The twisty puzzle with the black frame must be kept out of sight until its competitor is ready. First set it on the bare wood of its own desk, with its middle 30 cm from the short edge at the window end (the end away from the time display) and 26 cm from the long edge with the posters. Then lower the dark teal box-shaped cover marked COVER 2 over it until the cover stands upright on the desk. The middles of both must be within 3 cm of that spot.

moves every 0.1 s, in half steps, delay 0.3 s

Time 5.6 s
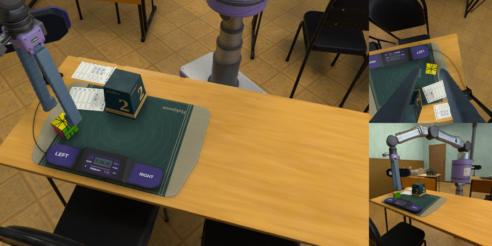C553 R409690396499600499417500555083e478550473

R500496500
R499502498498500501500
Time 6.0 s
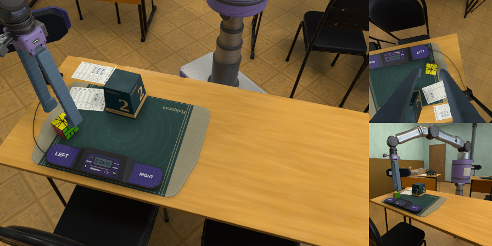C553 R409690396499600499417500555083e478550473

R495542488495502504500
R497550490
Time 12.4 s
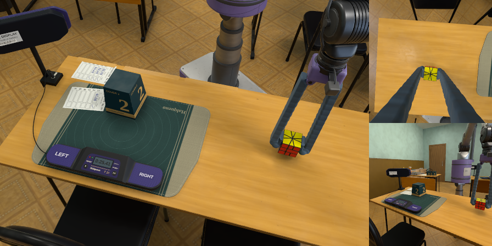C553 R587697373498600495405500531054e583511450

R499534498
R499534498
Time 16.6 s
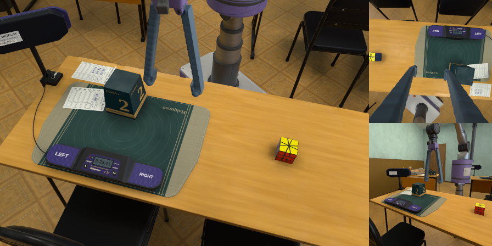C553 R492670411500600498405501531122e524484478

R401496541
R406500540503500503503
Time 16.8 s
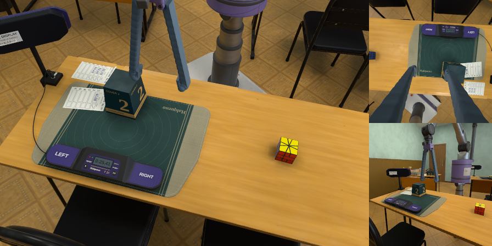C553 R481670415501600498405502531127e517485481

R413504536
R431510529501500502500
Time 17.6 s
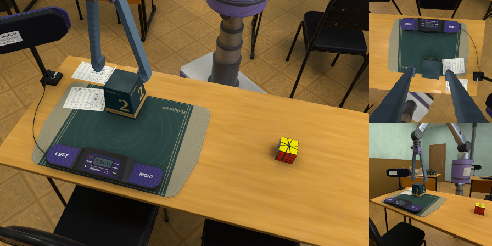C553 R456673426501600500405501531134e501491486

hold
hold
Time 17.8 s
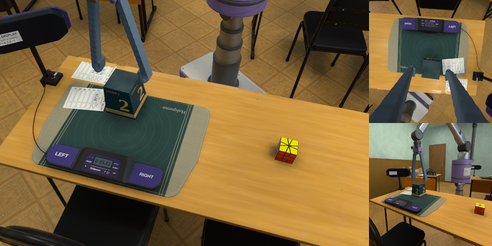C553 R455673426500600500405500531134e502490486

R500506500
R499518498
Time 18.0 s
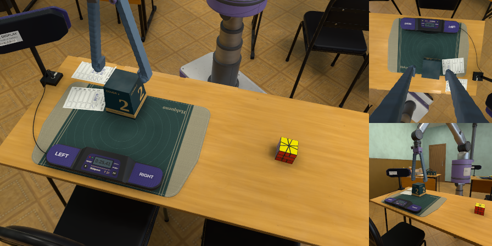C553 R456673426500600500405500531134e502490486

R496538495
R498554494500502500500
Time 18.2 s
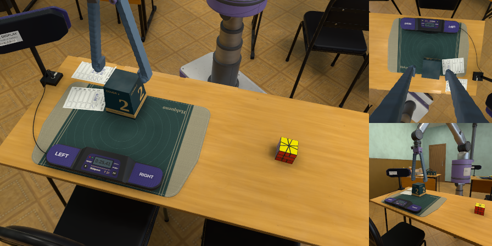C553 R456674426500600500405500531134e502491486

R499562496
R497554497500500500481
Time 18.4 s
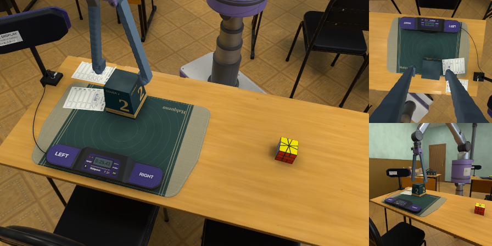C553 R455678425500600500405500531134e500494484

R500540500
R498524501498500501500
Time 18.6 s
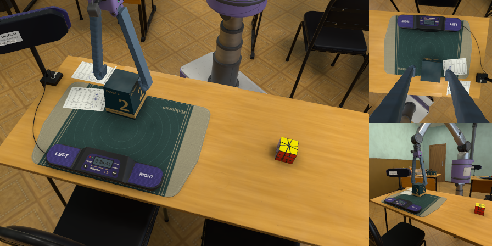C553 R455685425500600500405500532134e499499481

R500510500
hold
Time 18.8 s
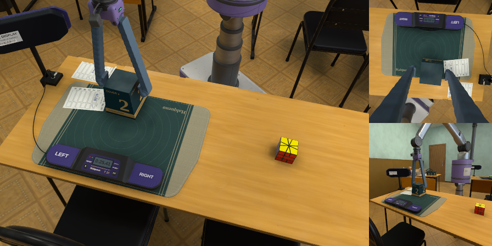C553 R455690424501600501405500531115e497503479

hold
R500496503500500500476
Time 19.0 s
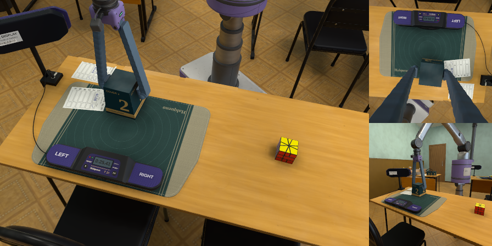C553 R455692424500600500405500531115e497503479

hold
hold
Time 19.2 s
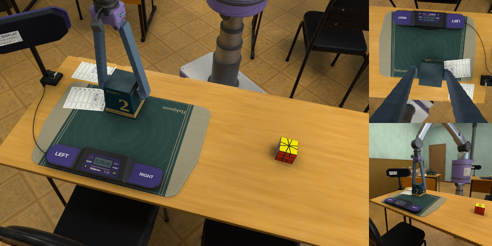C553 R455692424500600500405500531115e497503479

hold
hold
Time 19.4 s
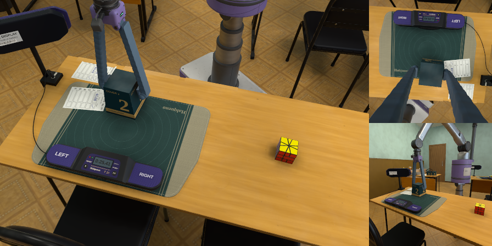C553 R455691425500600500405500531099e497503479

hold
hold
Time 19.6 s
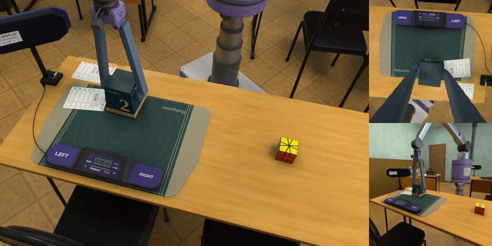C553 R455691425500600500405500531095e497503479

R500488500500500500497
R502472499
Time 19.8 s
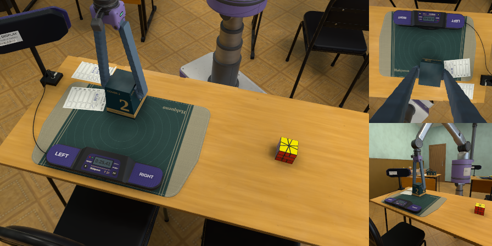C553 R455691425500600500405500531094e497503479

R510450497
R522434492
R547430481
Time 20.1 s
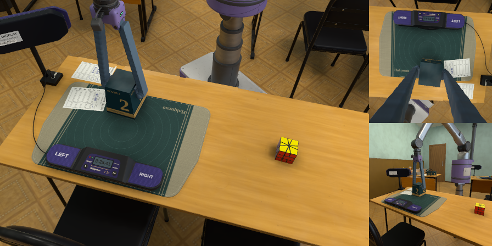C553 R455690425500600500405500531094e498501480

R571436472
R588456465
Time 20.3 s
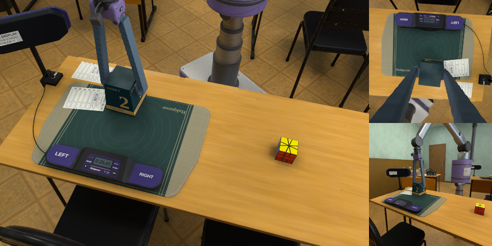C553 R457684424500600500405500531094e501496482

R596474462
R598488462
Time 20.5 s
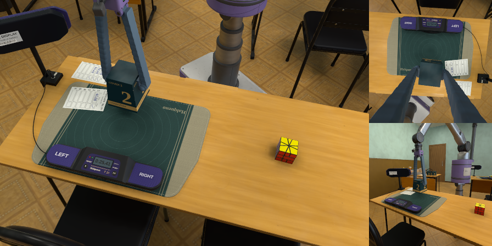C553 R462677422500600499405500532094e507491482

R600494460
R600498460
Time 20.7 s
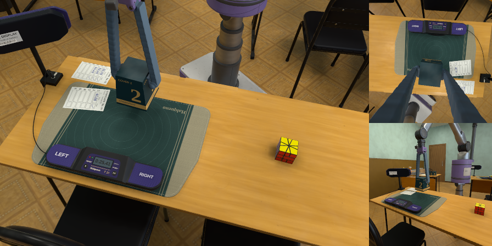C553 R473673418499600500405499532094e514488480

R598500462
R600500460
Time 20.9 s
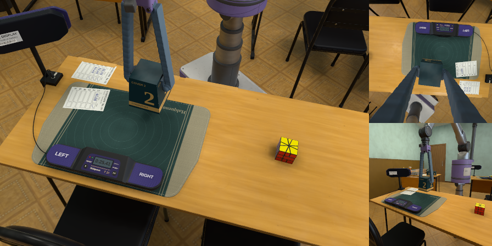C553 R484672413499600500405499532094e521487477

R600498460
R600498460
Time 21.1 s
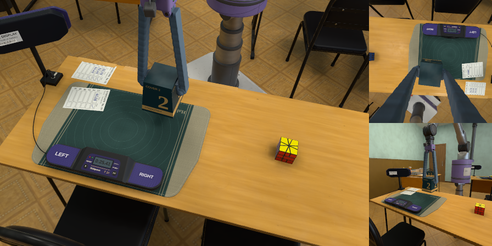C553 R495672409499600500405499531094e528487474

R598500462
R598500462
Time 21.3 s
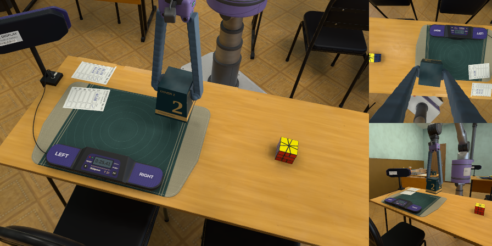C553 R506672404499600500405499532094e534487471

R600498460
R600498460
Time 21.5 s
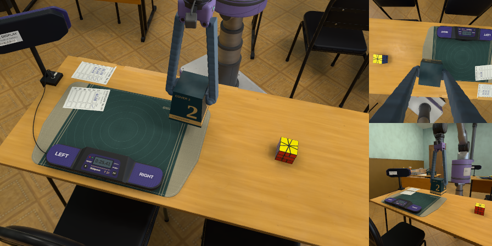C553 R517673400499600501405499532094e541487468

R600498460
R598500462
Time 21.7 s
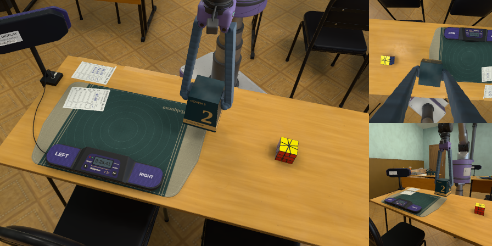C553 R528673396499600501405499532094e548488466

R598500462
R598498462
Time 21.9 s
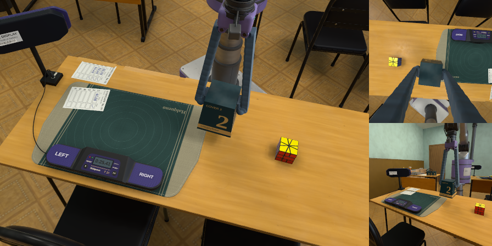C553 R539673391499600501405499532094e555490464

R600498460
R600498460499498498500
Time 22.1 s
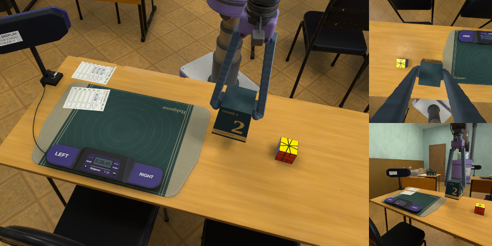C553 R550673387499600501405499532094e561492461

R597500463
R587498466
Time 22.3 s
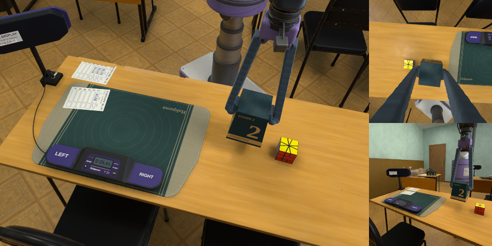C553 R561673382499600501405499532094e568494459

R571498472
R550498482
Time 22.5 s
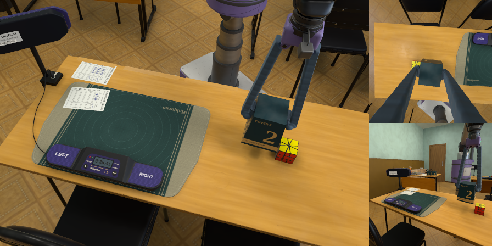C553 R572674378499600501405499531094e575497457

R532496489
R515496496
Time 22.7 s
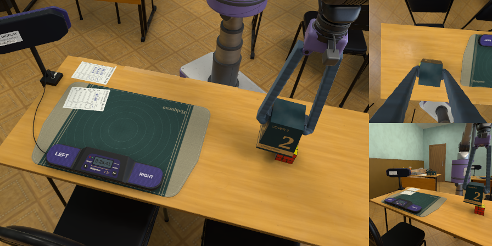C553 R581674375499600501405498531094e580499456

R502496499497500497500
hold
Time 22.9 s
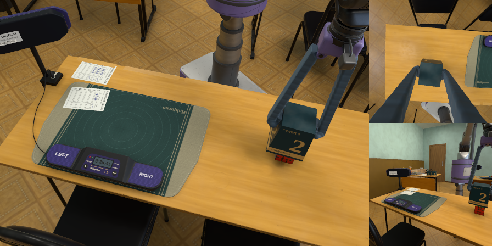C553 R586674373499600501405499531094e582500456

R498496501
hold
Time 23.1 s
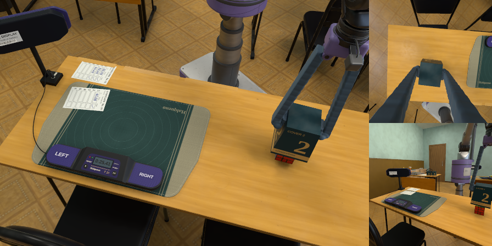C553 R588674372499600501405499531094e582500456

hold
R498506501
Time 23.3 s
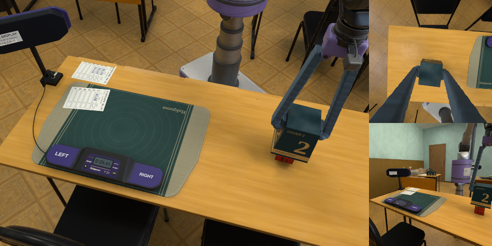C553 R587674372500600500405500531094e581500456

R498518501
R498536501
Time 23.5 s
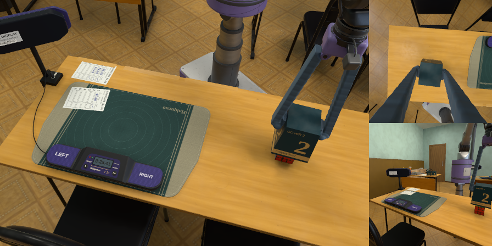C553 R588674372500600500405500531094e581500456

R500550503
R501552502
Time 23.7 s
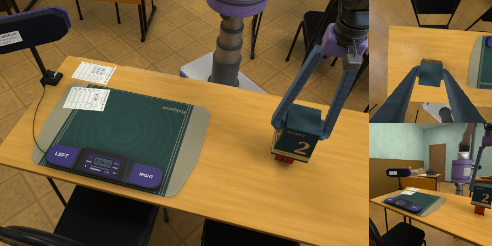C553 R587675372500600500405500531094e581501455

R500546500
R498534501
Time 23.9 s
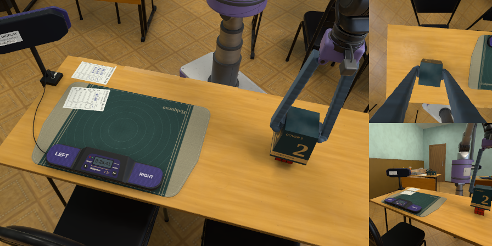C553 R587680372500600500405500531094e582505453

R498526501
R498516501
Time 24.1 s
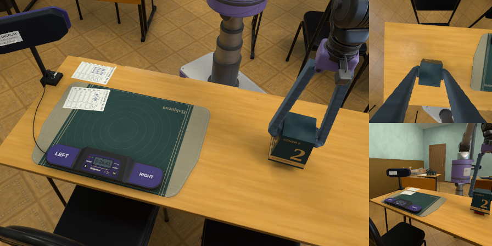C553 R588686372500600500405500531094e582509451

R498510501
hold
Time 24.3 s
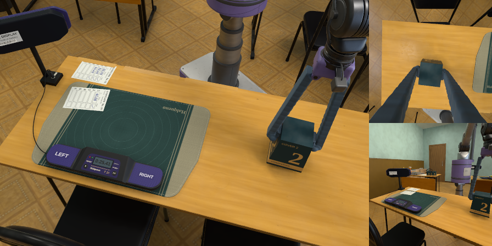C553 R587690372500600500405500531094e582511450

R500498503500500500497
hold
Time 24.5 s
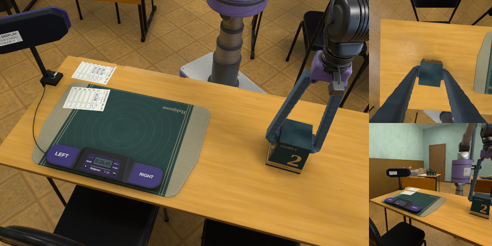C553 R587692372500600500405500531094e582511450

hold
hold
